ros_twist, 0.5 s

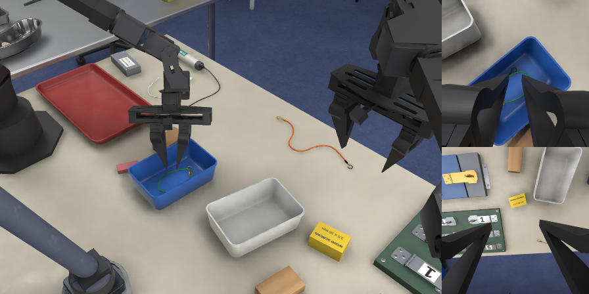R 366 -189 223, -3 0 -100, 1 100 0, 66. L 239 116 71, -29 -30 -91, -70 72 -2, 18. Camera -96 -373 635, 51 54 -67, 73 -68 1

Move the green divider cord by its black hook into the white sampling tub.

right_twist: {linear: {x: -0.001, y: -0.001, z: 0.000}, angular: {x: 0.00, y: 0.00, z: 0.00}}
right_gripper: {position: 0.066}
left_twist: {linear: {x: -0.006, y: -0.003, z: -0.018}, angular: {x: -0.02, y: 0.06, z: 0.13}}
left_gripper: {position: 0.018}
